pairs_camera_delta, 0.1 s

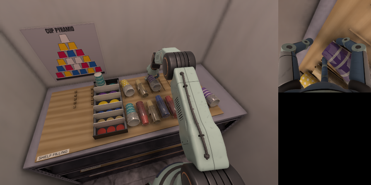R 90 -138 1031, -12 31 94, 28 92 -27, 71, tips 0 -43 146, 38 21 146, -37 22 146. Base. Camera 737, 0 -66 -75

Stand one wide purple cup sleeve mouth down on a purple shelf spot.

position x=+2 y=-1 z=+0 rotation rx=+0.0 ry=+0.2 rz=+0.2 grip=-12 thumb thumb_x=+0 thumb_y=+8 thumb_z=+0 index index_x=-7 index_y=-4 index_z=+0 middle middle_x=+7 middle_y=-4 middle_z=+0 | base forward=+0 left=+0 turn_left=+0.0
